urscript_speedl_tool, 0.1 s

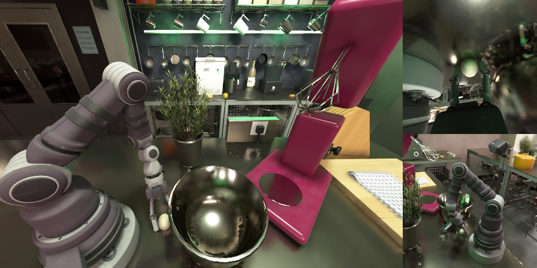R -102 391 196, 19 88 -43, 91 0 41, 33. Camera 411, 0 51 86, 100 0 0

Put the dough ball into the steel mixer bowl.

speedl(in_tool([-0.010, 0.000, -0.131, 0.04, 0.06, 0.03]), a=5)
rq_move(169)
